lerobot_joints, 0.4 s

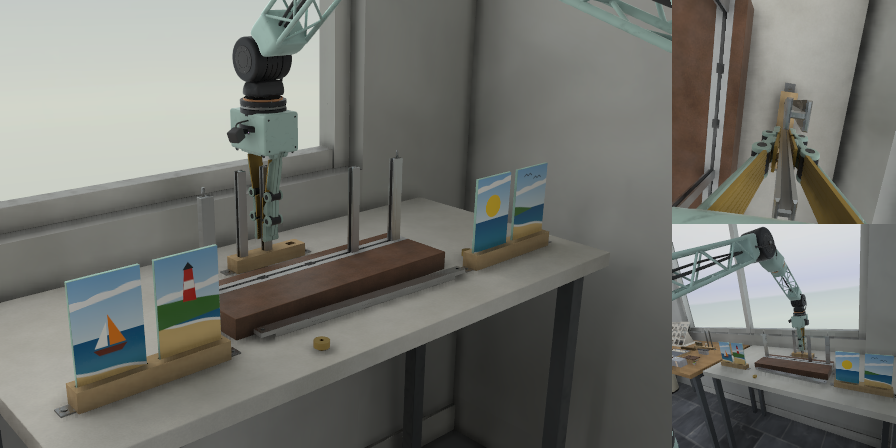R joints 0 65 65 0 50 -90, 1027 8 73, 0 0 -100, 100 0 0, 13. Torso joints 219. Base. Camera -198 885 567, 72 -62 -31, -65 -76 1
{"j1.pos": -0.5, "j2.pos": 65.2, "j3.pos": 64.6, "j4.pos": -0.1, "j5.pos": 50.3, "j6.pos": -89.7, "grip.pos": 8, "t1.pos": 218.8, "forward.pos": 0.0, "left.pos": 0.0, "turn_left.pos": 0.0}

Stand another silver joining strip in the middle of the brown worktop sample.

{"j1.pos": -0.5, "j2.pos": 64.8, "j3.pos": 65.0, "j4.pos": -0.1, "j5.pos": 50.3, "j6.pos": -89.7, "grip.pos": 0, "t1.pos": 218.7, "forward.pos": 0.1, "left.pos": 0.0, "turn_left.pos": 0.0}
